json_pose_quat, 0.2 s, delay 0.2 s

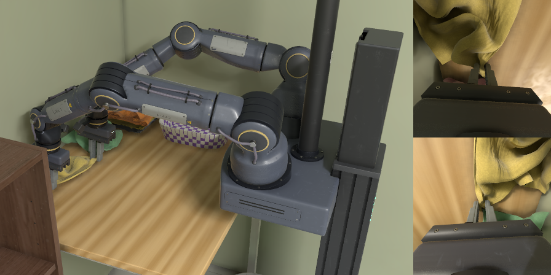R 631 19 14, 9 0 -100, 100 2 9, 15. L 666 210 14, 9 0 -100, -100 -2 -9, 14. Base. Camera -210 1222 866, 32 -82 -48, -93 -38 3
{"right": {"position": [0.631, 0.019, 0.014], "rotation": [0.031, 0.699, 0.714, 0.033], "gripper": 0.015}, "left": {"position": [0.666, 0.210, 0.014], "rotation": [0.032, -0.713, 0.699, -0.031], "gripper": 0.014}, "base": [0.000, 0.000, 0.000]}

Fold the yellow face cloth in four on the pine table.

{"right": {"position": [0.637, 0.019, 0.011], "rotation": [0.030, 0.698, 0.714, 0.031], "gripper": 0.007}, "left": {"position": [0.671, 0.209, 0.012], "rotation": [0.031, -0.713, 0.700, -0.030], "gripper": 0.007}}
